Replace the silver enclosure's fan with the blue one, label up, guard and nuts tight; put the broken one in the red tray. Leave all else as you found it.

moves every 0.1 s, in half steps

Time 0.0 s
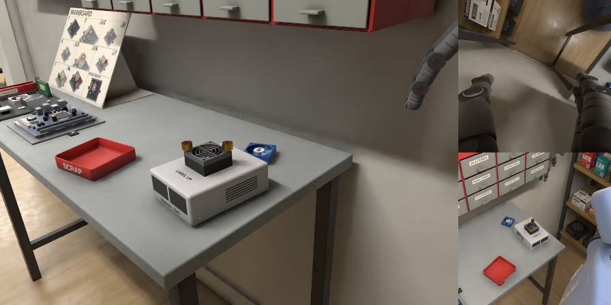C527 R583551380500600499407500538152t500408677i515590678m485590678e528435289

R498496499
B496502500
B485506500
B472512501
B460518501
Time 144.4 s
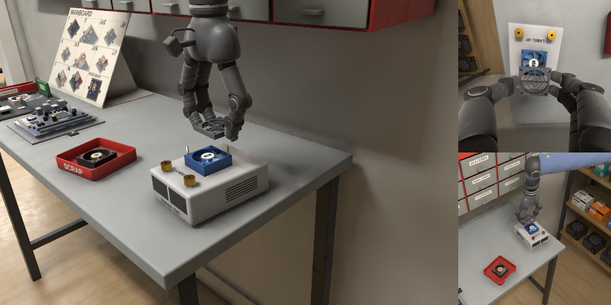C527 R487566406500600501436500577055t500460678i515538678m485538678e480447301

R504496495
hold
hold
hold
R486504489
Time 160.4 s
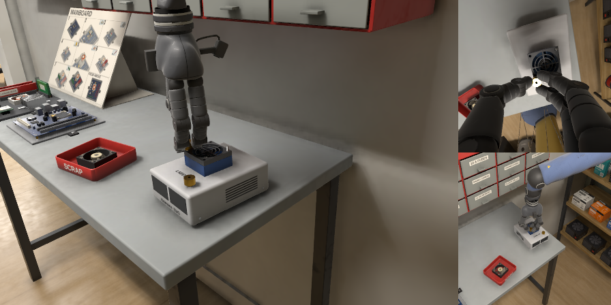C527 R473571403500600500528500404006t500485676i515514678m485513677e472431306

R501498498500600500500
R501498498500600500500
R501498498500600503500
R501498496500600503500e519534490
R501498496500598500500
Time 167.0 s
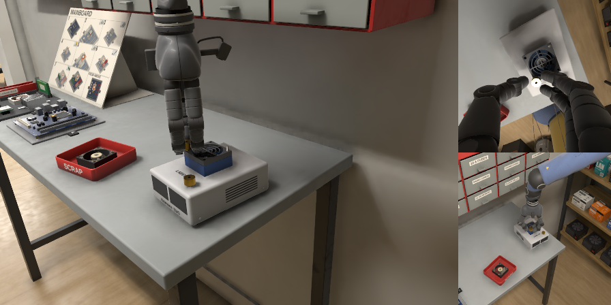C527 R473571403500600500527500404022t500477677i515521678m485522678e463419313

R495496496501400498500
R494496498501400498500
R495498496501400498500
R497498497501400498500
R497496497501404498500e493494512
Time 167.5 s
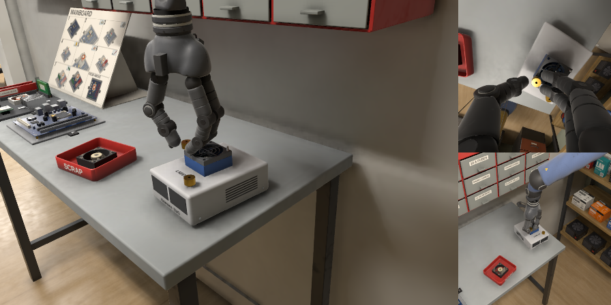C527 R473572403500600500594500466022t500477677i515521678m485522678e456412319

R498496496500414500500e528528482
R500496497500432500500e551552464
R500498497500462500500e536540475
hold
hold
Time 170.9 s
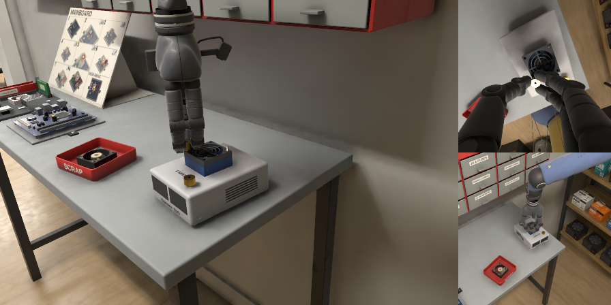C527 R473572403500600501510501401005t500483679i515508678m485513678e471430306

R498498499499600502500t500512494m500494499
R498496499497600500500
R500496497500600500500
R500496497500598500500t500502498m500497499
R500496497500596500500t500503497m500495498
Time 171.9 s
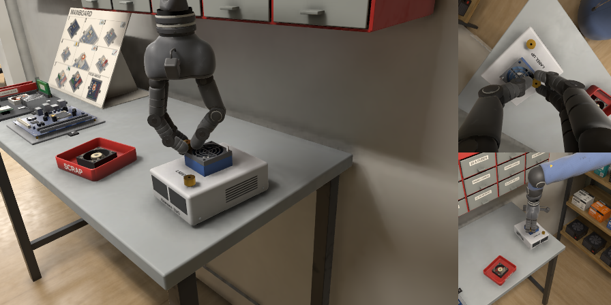C527 R474572402500600500401500516003t500485676i515508677m485513678e478443301

R500496497500596500500
R498496499500596500500e514526493
R497494497500596500500
R498496499500596500500t500500501
R498496499500596500500t500500502
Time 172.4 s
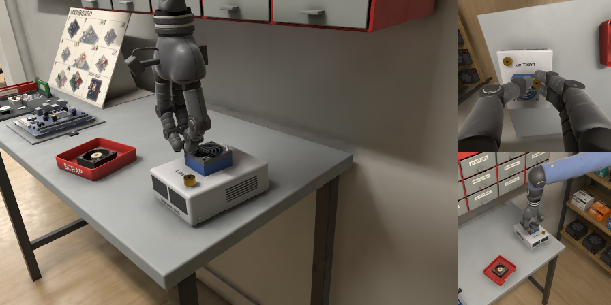C527 R473572402500600500452500587003t500485677i515508677m485513679e481448299

R498496499500596500500t500502502
R498496499500596500500i500496498e509524495
R500496497502596501500t500505499m500492497
R500496497502596501500t500506497i500495498
R498496499499596502500
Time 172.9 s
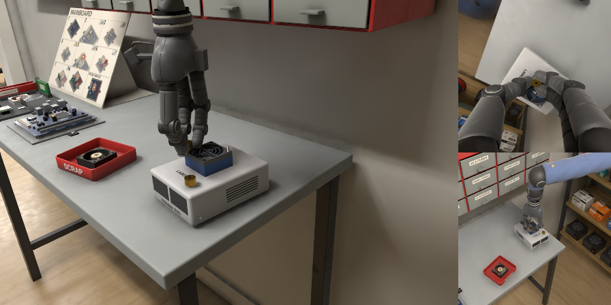C527 R473572402500600500539500592003t500485678i515508677m485513678e483453297

R497496500499588502500
R498496499500580500500t500502498e507518498
R500496497500554500500t500503497
R498496496500522500500t500504496
Rt500507495i500496498
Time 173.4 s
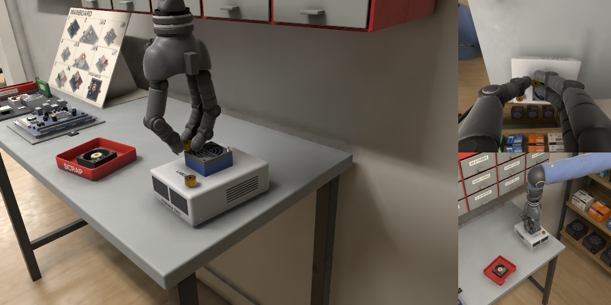C527 R473572402500600500578500563004t500483676i515507677m485512678e484455298

Rt500509496
Rt500510497i500498499m500494498
Rt500504499i500499500m500497499
Rt500499500i500499500m500500499
R500494497t500497500i500501500m500501500
Rt500496500i500502500m500502500
Rt500495500i500504500m500503500
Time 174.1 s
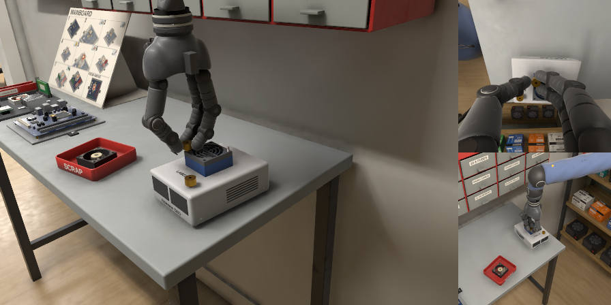C527 R473572402500600500578500563009t500481676i515510678m485514678e483455297

Rt500493500i500513500m500509500
R498494499500478500500t500496500i500514499m500510499
R498494499501446498500t500499500i500514499
R498496499501422498500i500507500m500502500e492480506
R498498499500410497500i500500501
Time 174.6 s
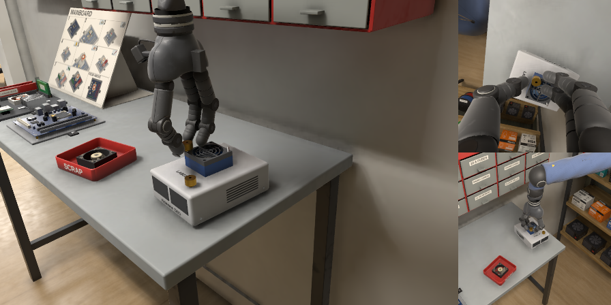C527 R473571401500600500544500590025t500477676i515525677m485523678e483452297

R500496500500406497500
R500496500500406500500
R501496498500404500500
R501496498501404498500i500499500e495490503
R498496499500404497500
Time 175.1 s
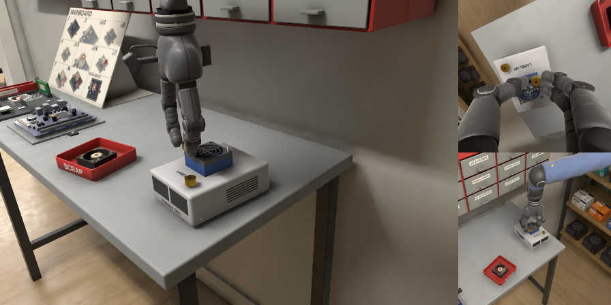C527 R474571401500600500457500590023t500477676i515522678m485522678e480446299

R497496500500404497500
R499496502498406499500e496490507
R500496500500406500500
R500498500500404500500
R499496502501404498500
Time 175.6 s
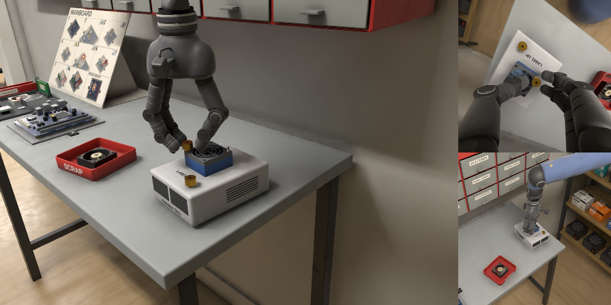C527 R474572402500600500403500522023t500477676i515522678m485522678e478442301

R497494503501404498500
R496496502501404498500
R496498502500404497500
R497498500500404497500
R496496502501402498500
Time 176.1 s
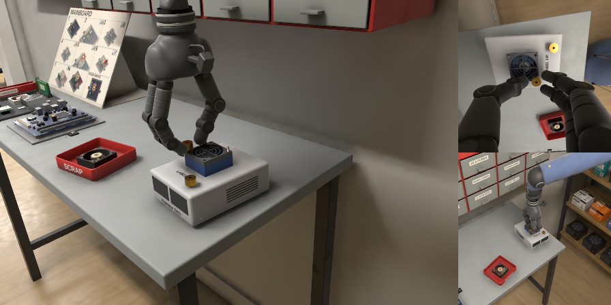C527 R474572403500600500422500437023t500477676i515522678m485522678e474434304

R494496501500400500500e492486509
R497496500500400500500
R497498500501400498500
R494496501501400498500
R494496498501400498500
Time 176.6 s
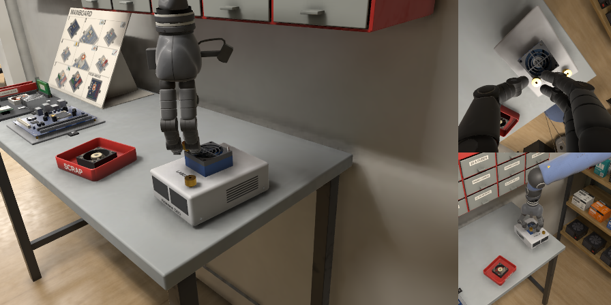C527 R473571403500600500506500400023t500477676i515522678m485522678e470428307

R494498498501402498500
R494498498501402498500
R497496497498400499500
R497496497498400499500
R495498496501400498500
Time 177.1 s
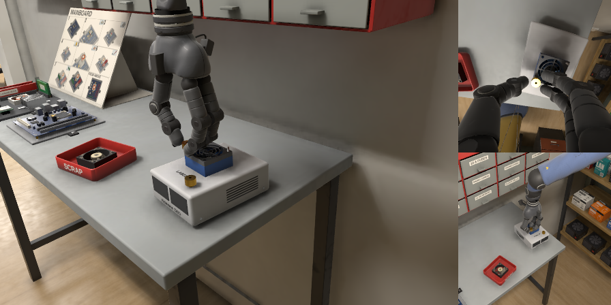C527 R473572403500600500584500445023t500477676i515522678m485522678e464420312

R495496496501400498500
R498496496500406500500e495496506
R497496497500416500500
R497498497500440500500e501502506
R498496499501472498500
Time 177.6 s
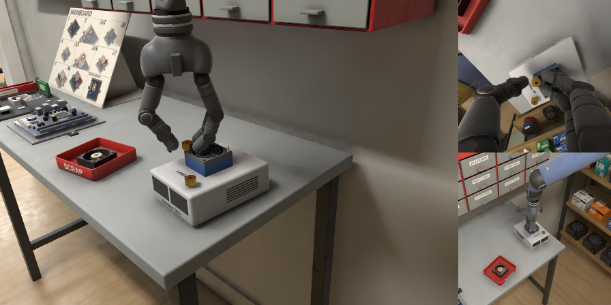C527 R473572402500600500599500514023t500477676i515522678m485522678e460416314

hold
hold
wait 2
R496496499
R494496501
hold
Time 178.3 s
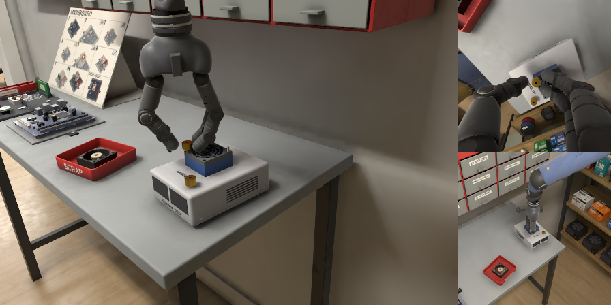C527 R473572402500600500599500515023t500477676i515522678m485522678e461416314

R497496500
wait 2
Rt500507501i500495501m500495501
hold
Rt500508500
Ri500494500m500494500
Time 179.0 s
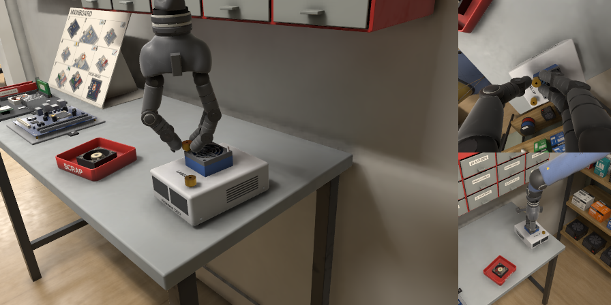C527 R473571402500600500599500515011t500484677i515517679m485518679e461416314

Rt500504499i500493499m500493499
Rt500505499m500493499
Rt500506498m500492498
Rt500507497i500497499m500491497
Rt500508497i500495499m500490497
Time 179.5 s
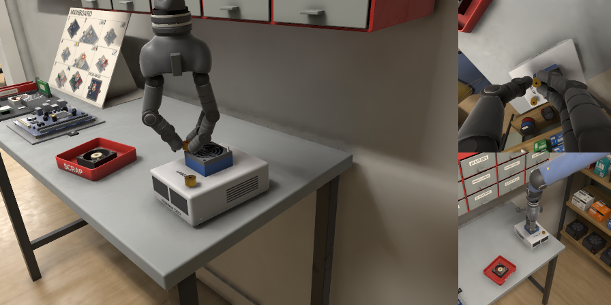C527 R473572402500600500599500515006t500485677i515512678m485515679e461416314

Rt500509496i500494499m500489496
Rt500509495i500493498
Rt500510495i500493498
R497496500500506500500
R497496500499532502500
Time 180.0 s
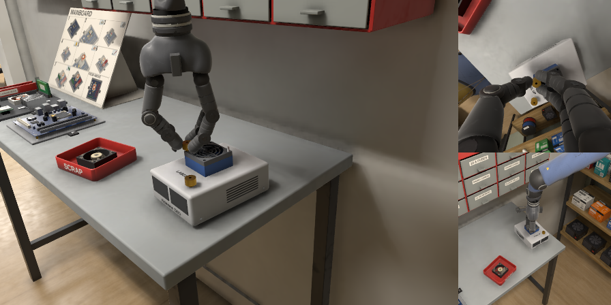C527 R473572402500600500599500510004t500485676i515510679m485514679e461416314

R497496500499560502500
R497496500500582500500
R497496500500594500500
R497496500500598500500t500501500i500502499
R497496500499600502500t500502500i500503499
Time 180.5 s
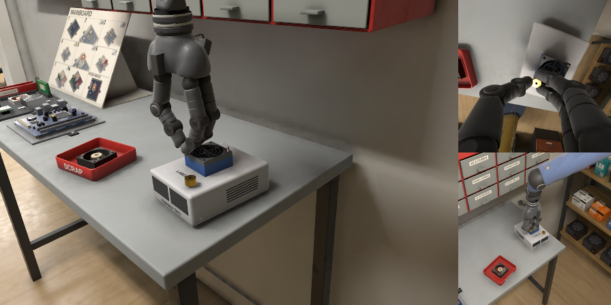C527 R473572403500600500576500435005t500485677i515511678m485514679e465422311

R497496500502600501500i500504499
R497496500502600501500t500504500i500502499m500492497
R498496499500600500500t500506499i500499499m500493497
R498496499499600502500t500507499i500495500m500494498
R498496499499600502500
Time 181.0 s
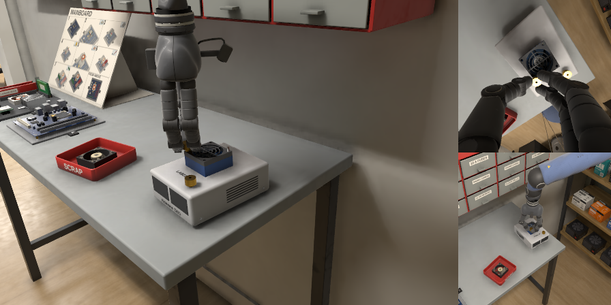C527 R473571403500600500491500400005t500485678i515514678m485513679e471429307

R498496499500600500500t500501498
R498498499500600500500i500493499m500495498e522536489
R498498499500600500500t500499497i500492498
R498496499500600500500t500502497i500492498
R498496499500598500500t500505496i500493497
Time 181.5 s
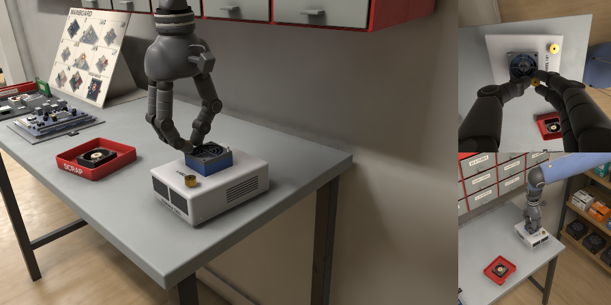C527 R474572402500600500414500448006t500482676i515510679m485511678e475437303

R500496500500596500500t500509497
R500496500502596501500
R498496499502596501500e517532488
R497496497500596500500t500505501
R497496497500596500500
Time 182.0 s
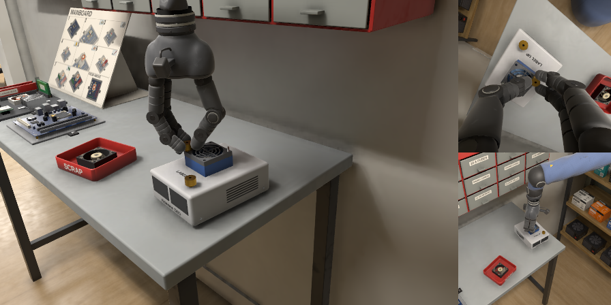C527 R474572402500600500406500535005t500483677i515510678m485512679e478443301

R497496497500596500500t500505501
R497498497499596502500t500508499i500495498e514528493
R497498497500594503500t500510497i500497498
R497498497502594501500t500512495i500498499
R494498498500596500500
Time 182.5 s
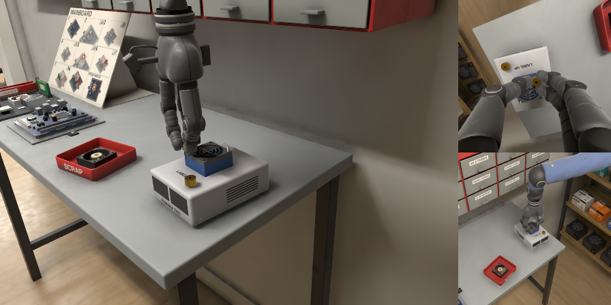C527 R474572401500600500469500595005t500485678i515512679m485513679e481448298

R493498499500596500500
R493498502500596500500t500501498e510524498
R494496501502596501500t500501497i500498499m500495498
R494496501502594501500t500501497i500499499
R494496501499588502500t500504497m500496499
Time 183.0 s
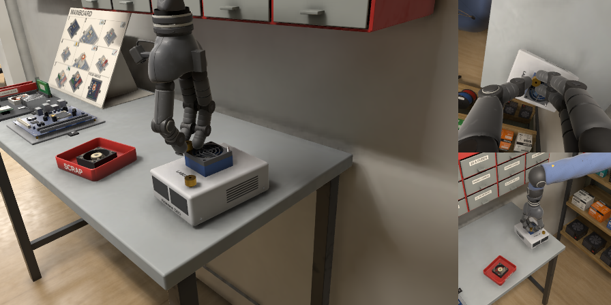C527 R473572402500600500555500584006t500483676i515512678m485513679e483452298

R494496501499578502500t500506497i500501500
R494496501500550500500t500509498
hold
hold
R497496500500500500500t500501501
Rt500501500
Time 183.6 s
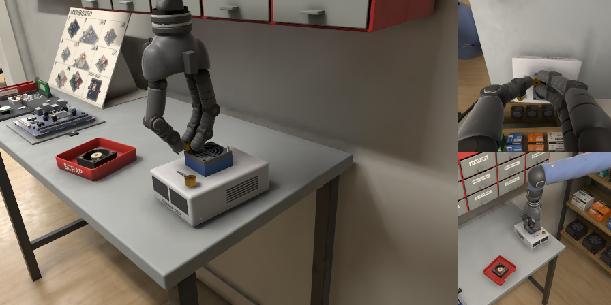C527 R472572402500600500577500563006t500485677i515513679m485513679e483453298

Rm500496499
Ri500500499m500498500
Rt500501499i500501500m500501500
Rt500499499i500502500m500502500
R497496500500498500500t500497499i500503500m500503499
R498496499500474500500t500496500i500505500m500505500
R498496499500444500500t500492500i500508500m500509499
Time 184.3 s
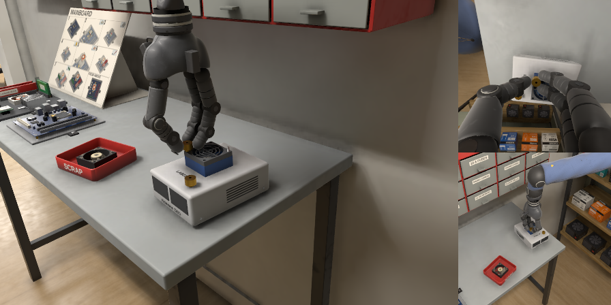C527 R473571402500600499568500573014t500481677i515517678m485518679e483452298

R498496499501422498500t500495500i500506500m500507499
R500496497501410498500m500504499
R500496497500406500500
R500496500500406500500m500499500
R501496498501404498500
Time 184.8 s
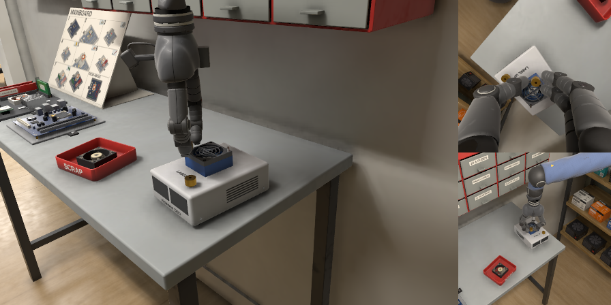C527 R473571402500600500490500599023t500477677i515522678m485522678e481448299

R500496500501404498500
R500496500500404497500
R500496500498404499500
R499496502500406500500
R499496502501406498500
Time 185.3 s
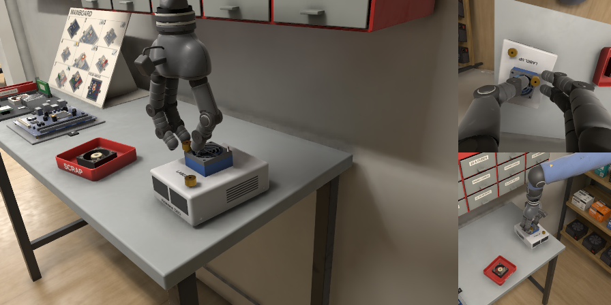C527 R474571402500600500416500554023t500477677i515522678m485522678e478442301

R499496502501404498500e494488508
R499496502501404498500
R499498502500404500500
R497498500498406499500
R496496502500404497500
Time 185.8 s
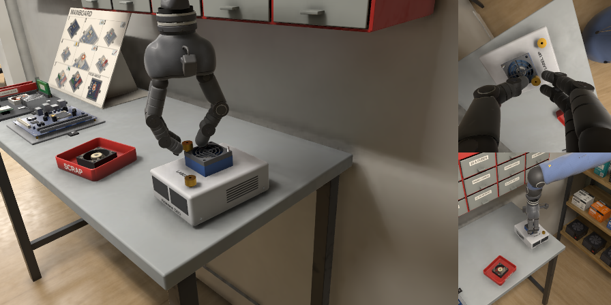C527 R474571403500600499406500467023t500477677i515522678m485522678e475436304

R496496502501402498500
R496496499501402498500e491486508
R496496499501400498500
R496498502500400500500
R496496502500400500500
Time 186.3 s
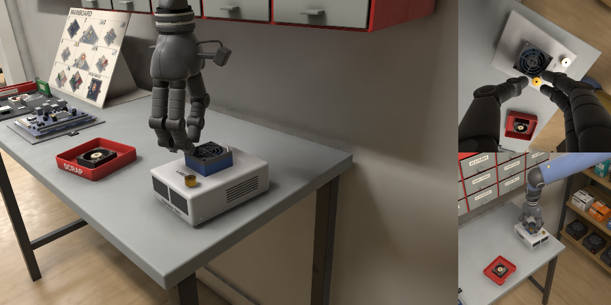C527 R474571403500600500470499404023t500477677i515522678m485522678e471429307

R496498499501400498500
R494496498501400498500
R494496498501402498500
R496496499500402500500
R496498499500400500500
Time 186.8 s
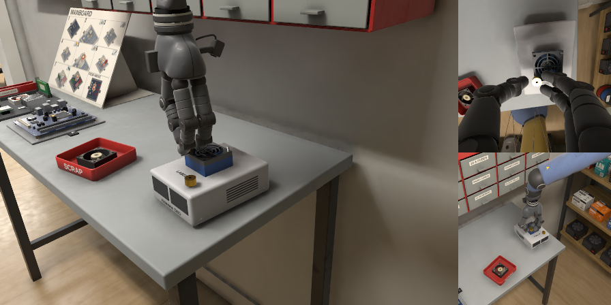C527 R473571403500600500560500420023t500477677i515522678m485522678e465422311

R495498496501400498500
R495496496501400498500
R495496496500400500500e485484518
R497498497500408500500e508510499
R500498497501418498500e527530483
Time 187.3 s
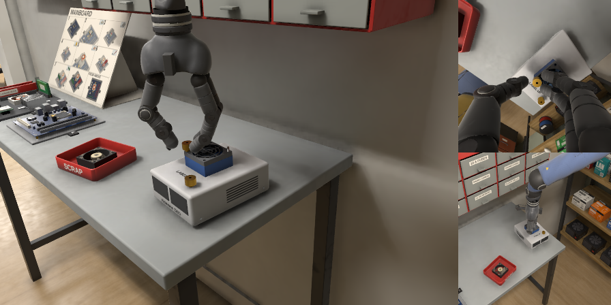C527 R472571402500600500600500497023t500477677i515522678m485522678e461417314

R500498497501444498500
R497496497500476500500
hold
hold
Rt500503500i500498500m500499500
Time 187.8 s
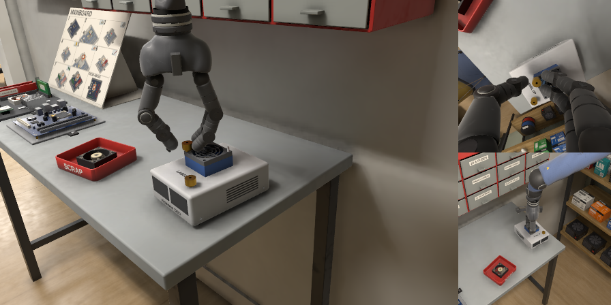C527 R472571402500600500599500515023t500477677i515522678m485522678e462418313

Rt500507500i500495501m500495501
Rt500507500
Rt500506500i500495501m500495501
Ri500493499m500493499
Rt500503500i500493499m500493499
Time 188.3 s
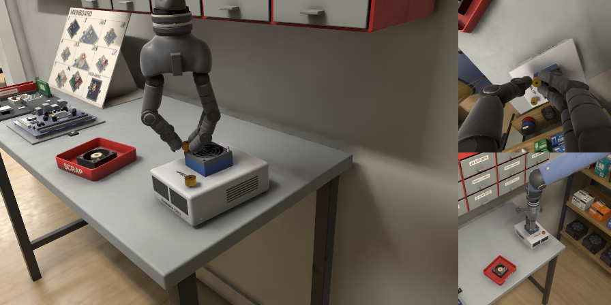C527 R473571402500600500599500515009t500484677i515515679m485516679e462418313

Rt500505499m500492498
Rt500506499i500495499m500492498
Rt500507498i500494498m500491497
Rt500508498i500492497m500490497
Rt500508497i500491496m500489496
Rt500509496
hold
R498498499500504500500
R498496499500530500500
